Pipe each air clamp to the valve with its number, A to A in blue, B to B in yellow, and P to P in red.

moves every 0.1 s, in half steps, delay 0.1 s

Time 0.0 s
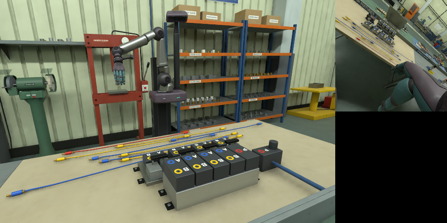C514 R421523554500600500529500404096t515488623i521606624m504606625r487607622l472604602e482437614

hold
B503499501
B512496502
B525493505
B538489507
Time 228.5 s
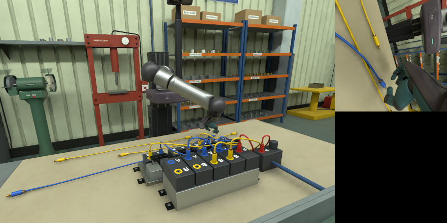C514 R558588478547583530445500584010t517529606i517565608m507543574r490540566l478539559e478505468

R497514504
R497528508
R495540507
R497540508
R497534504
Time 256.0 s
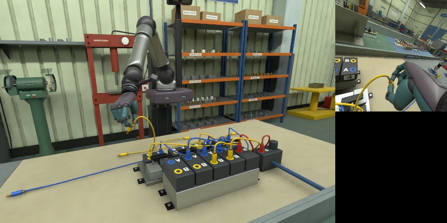C514 R471548392521594472466480408002t517535606i519558608m507545562r490543556l478542551e477447498

R626470459495514469500
R628470459495516469500
R626470459495516469500
R628470459495516469500
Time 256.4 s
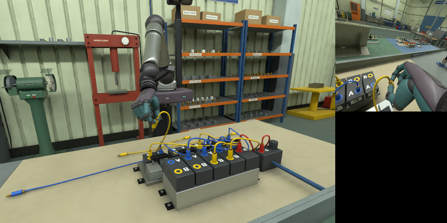C514 R496543384536587467454486413002t517535606i519558608m507545562r490543556l478542551e489447495

R626472455495516469500
R624482447495516469500
R611496438495516469500
R568532430494516471500t502515492m500500501
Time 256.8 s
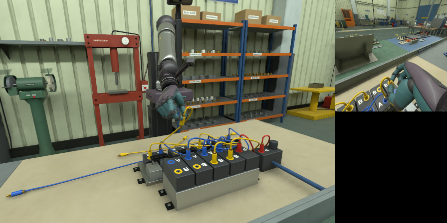C514 R515539376547580461445492417002t517535606i519558608m507545562r490543556l478542551e502451491

R521564428494514473500
R489592442497510479500t502517490i503483489
R482598463498506486500t503520488i504480487
R484586483t504523485i505477484e512566459
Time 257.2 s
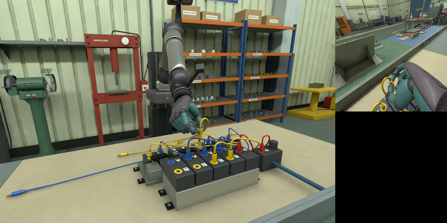C514 R520550364555571456438499421002t517535606i519558608m507545563r490543556l478542551e503465481

R493566495498502498500e522548473
R498538500t503520488i504481487m500500499r500501499l501500499e521530485
R500518502t502516491i503484490e511516492
Rl501500500
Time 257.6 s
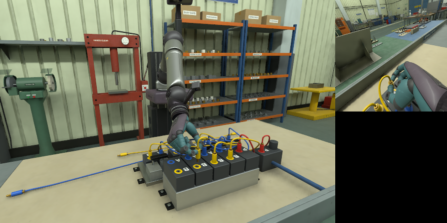C514 R519560363555570455437500422002t517535606i518558609m507545562r490544555l478542550e506471477

hold
hold
Rt502517491i502484489m500500501r500499501
hold
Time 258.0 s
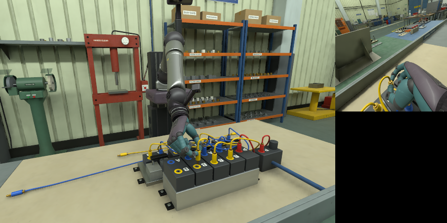C514 R519561363555570455437500422002t517535606i520558609m507545562r490544555l478542550e506471477

R498498502
R496498501
hold
hold
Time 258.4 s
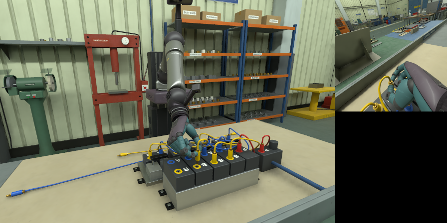C514 R519561363555570455437500422002t517534607i518558609m507545563r490543556l478542551e506471477

hold
R499504506498498498500
R499510508
R499514508498498498500
R499514504498498498500t503520488i504481487
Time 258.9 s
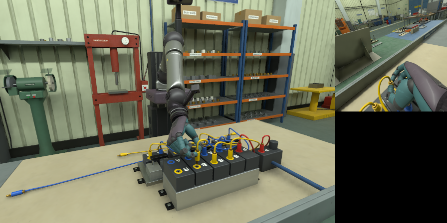C514 R519562363556570455438500422002t517534607i518558609m507545563r490543556l478542551e506471477

R499514504t504523485i505478484
R498512502t504526482i506476481
R498508502t504528479i506474478
Rt505531476i507472475
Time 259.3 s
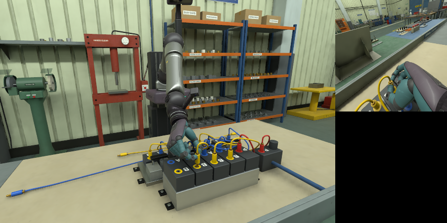C514 R519564364557569455438500421002t517535607i518558609m507545563r490543556l478542551e506472476

Rt505532474i507471473
hold
hold
hold
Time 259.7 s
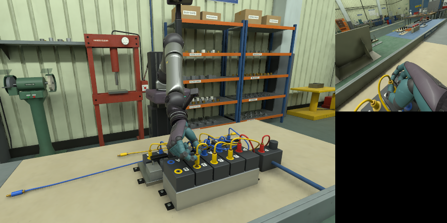C514 R519564364557569455438500421001t518536606i519559609m507545563r490543556l478542551e506473476

R499506504
R499508504
R499510506
R499514506
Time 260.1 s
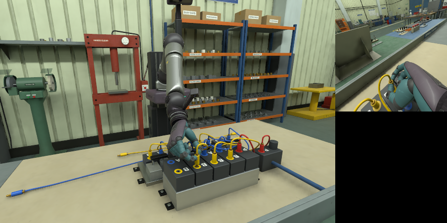C514 R519564364557569455438500421001t518537606i519560609m507545563r490543556l478542551e506473476

R499516506
R499518504
R497518504
R497516504
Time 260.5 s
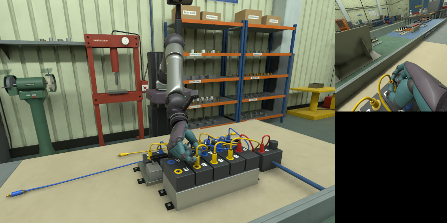C514 R519565364557569455438500421000t518537606i519561609m507545563r490543556l478542551e507473476

R497518504
R497522504
hold
hold
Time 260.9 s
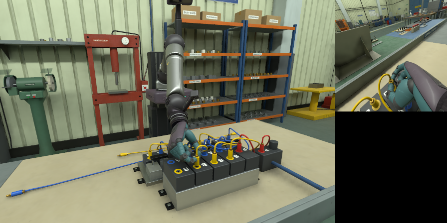C514 R519566364557569455438499421000t519538605i519561609m507545563r490543556l478542551e507474476

Rt504528476
hold
R497510504
hold
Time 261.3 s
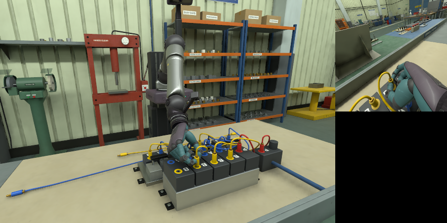C514 R519567364556569455438500422000t520538605i518561609m507545563r490543556l478542551e507474475

hold
R497504504i508467473
R497500504t501524481i506470478m500499501r500500501l500499501
Rt499511493i503483491m500499505r500497503l501498504
R497498504t498496501i500498498m499499510r500497506l501499505
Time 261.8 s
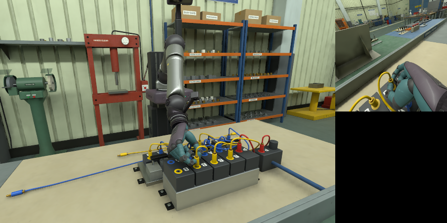C514 R519567364556569455438500422000t520538606i518561609m507544564r490542557l478541552e507474476

R497492504t497493501i499503499r500499505l500498505
R498486502498500500500t497492501i499504499m500500506r500500504l500499503
R498478500489500506500t497493501i499504500r500500502
R498472500482500511500t498496500i500501500m500500502r500500502l500500502
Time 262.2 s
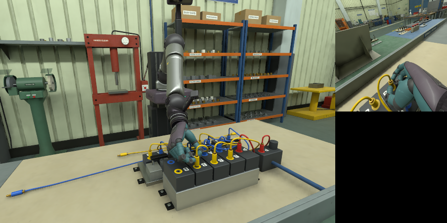C514 R519565364556569454438498422010t517529607i518564608m506544573r490540563l478540557e508473476

R500474500482498511500r500500502
R500482500t500500499r500500502
Rt501502500r500500502l501500501
Rt501503500
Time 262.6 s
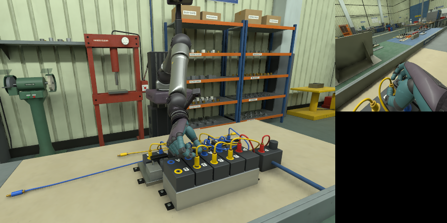C514 R519562364553568449439489422011t517528606i518564608m506544574r490540565l478540559e515473478

hold
hold
Rt500504500i500495500
R498500502
Ri500495500
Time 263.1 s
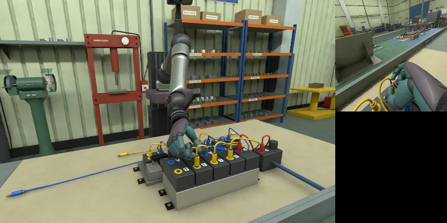C514 R519562363553568449439489422006t517532607i518562608m506544574r490540566l479540559e515473478

Rt500502500i500496500
R500502502t500502500
R499506504t500498500i500499500
R499512504t501504497i501494497m500500499r500500499
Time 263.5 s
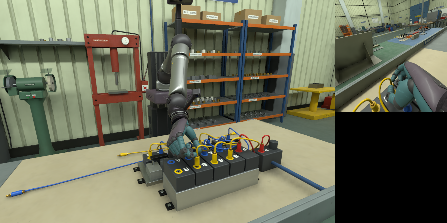C514 R519562363553568449439489422000t517535606i518558608m506544574r490540566l479540559e515474477

R499518504t501510494i502488493m500500497r500500497l500500498e517518497
R501522504t501515492i503484490e519522495
R501528504t500514493i503485491m500500497r500500497l501500497e517524495
R501536504t500513494i503486492m500500497r500500497e511526492
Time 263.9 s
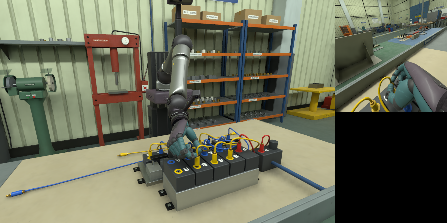C514 R519563364553568449439489422000t520536605i519556607m506544572r490540563l479540557e517475477

R501540504t499511494i502487493m500500497l501500498e511526492
R499540506t499510495i502488494m500500497r500500497l500500498e509522493
Rt499510496i502489495m500500497l500500498e507518495
Rt499510496m500500497r500500497l500500498
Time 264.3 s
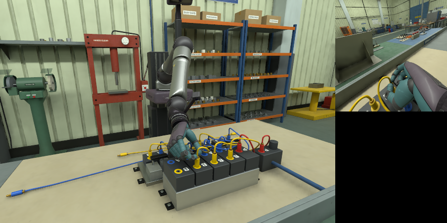C514 R519565364553567448439488422000t520536604i519556606m506544568r491540560l479540554e518477477

Rm500500497l500501498
Rm500500497r499501498l500501498
hold
R502522502t497508497i499490496r500501500
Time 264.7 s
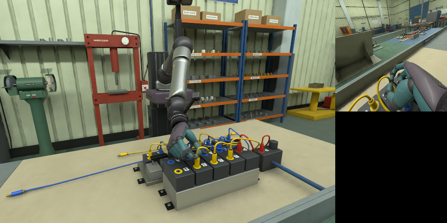C514 R518565364553567448439489422000t522536604i522556607m506544564r490541557l479541552e517477477

R502510502t496502500i498496498m500500504r500500502l501499503
R502502500t495496502i495506501m500500509r500499506l500499503
R500494500t495493504i494509501m500500509l500499507
R500492500t496491504i496509501m500500506
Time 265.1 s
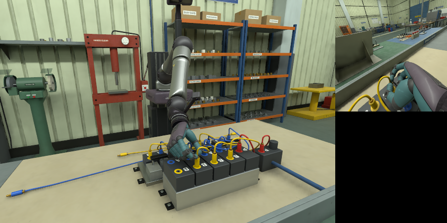C514 R519565364553568449439489422000t520536604i520558606m506543570r490540561l479540555e517476477

R498490502t496491503i498506501m500500503r500500502
R497480506i500502500r500500502
R490458511i500499500r500500502
R483432520502502500500t500501499i500499500r500500502
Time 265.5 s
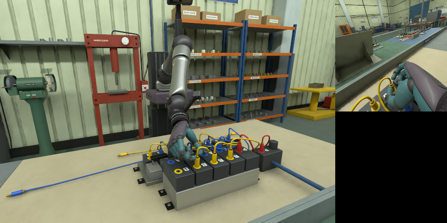C514 R519563364553568450439489422013t516527607i518566608m506543574r490540564l478539559e516473478

R475410532506506501500t501502499
R472406546514512502500t501502499
R476422563524518504500
R482450576532524505500
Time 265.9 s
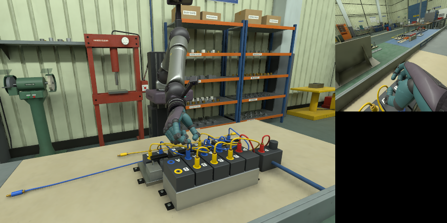C514 R514548371549572451434494425011t517529606i518565608m506543574r490540566l479539559e513459486

R489474585536528506500
R492496588538530506500t500501500
R496510588538530506500
R497522587540530506500
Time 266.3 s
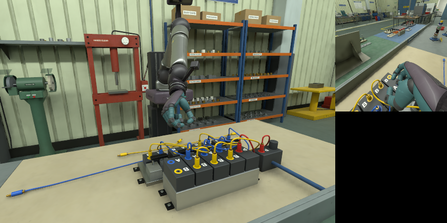C514 R512545383541581458424504435010t517529606i518565608m506543574r490540566l479539559e518450496

R499528585540530506500e528488527
R499530583540530506500e523492520
R499530583540530506500e520496513
R499530583538530506500e519500509
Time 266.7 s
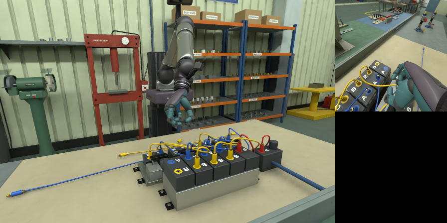C514 R512550398532590471414515451010t517530606i518565608m506543574r490540566l479539559e522448500

R499530583538528506500
R499532583538528506500
R501532583540528506500
R501532583540530506500
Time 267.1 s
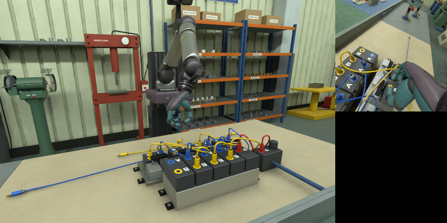C514 R512556412525596487407520470010t517530606i518565608m506543574r490540566l479539559e525449501

R499530583540530506500
R499530583538530506500
R499530583538530506500
R499530583538528506500
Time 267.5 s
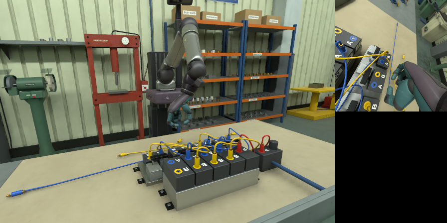C514 R512561426521598504403521491010t517530606i518565608m506543574r490540566l479539559e527451500

R499532583538530506500
R499532581538528506500
R499532581540530506500
R498532581540530506500
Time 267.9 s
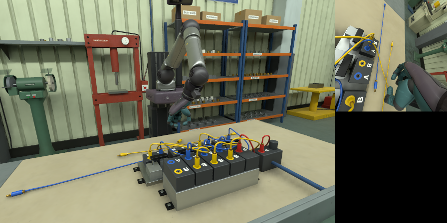C514 R512566441519596522402517512010t517530606i518565608m506543574r490540566l479539559e529455496

R498534581538530506500
R498538579538530504500
R498542577538530504500
R499554573536526504500
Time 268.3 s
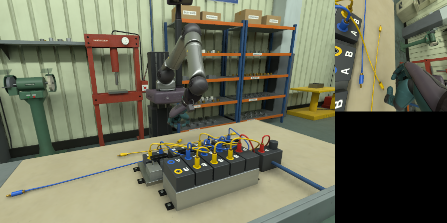C514 R512572455522590539406509532010t517530606i518565608m506543574r490540566l479539559e529461491

R500568565528522504500
R500574551520514503500
R497568530e499550467
R498548514
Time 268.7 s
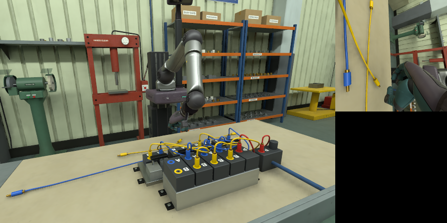C514 R512583465525583549410501544010t517530606i517565608m506543574r490540566l479539559e530471485

R497526504
hold
hold
hold
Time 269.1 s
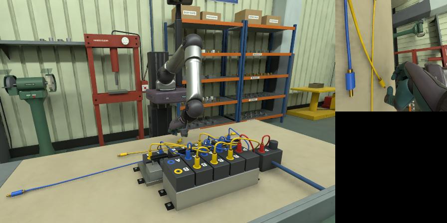C514 R512588466525583550410500544010t517530606i518565608m506543574r490540566l479539559e530473483

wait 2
R498514502500504500500
R496530501498508500500
R496542501498512502500
R496542499498510502500
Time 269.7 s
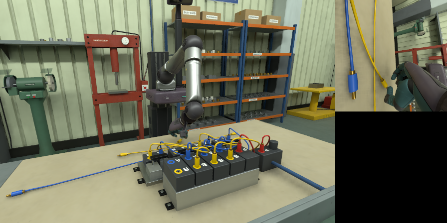C514 R512592466526583549412500547010t517530606i517565608m506543574r490540566l479539559e530476482

R496536499
R498528500
hold
hold
